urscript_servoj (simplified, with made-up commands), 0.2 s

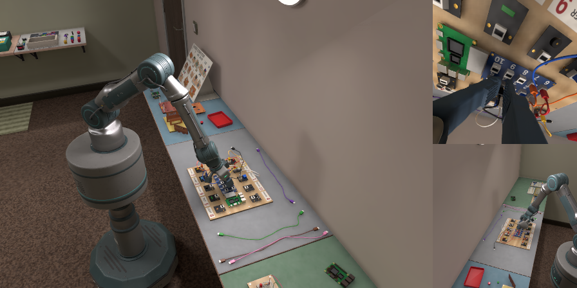R joints 67 48 107 63 24 -113, 342 -495 41, 42 -5 -91, 20 98 4, 9. Torso joints 221. Base. Camera -439 -1294 1063, 54 60 -58, 73 -68 -3
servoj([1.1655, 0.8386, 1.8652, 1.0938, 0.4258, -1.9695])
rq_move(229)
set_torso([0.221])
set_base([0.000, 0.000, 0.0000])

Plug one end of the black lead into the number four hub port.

servoj([1.1620, 0.8552, 1.8578, 1.1065, 0.4224, -1.9817])
rq_move(242)
